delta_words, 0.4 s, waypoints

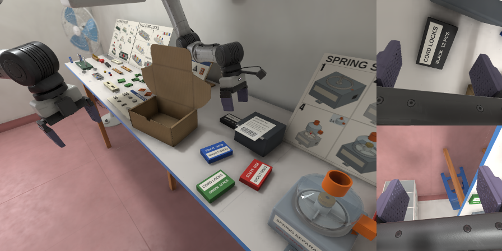R -300 281 404, 17 98 2, 59 -12 80, 94. L 160 353 634, 17 95 -25, -67 -7 -74, 94. Base. Camera 446, -3 58 82, 100 5 0

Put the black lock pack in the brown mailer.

R right 0 L left 1 down 13 near 9 tipaway 1 cw 8 tipright 4
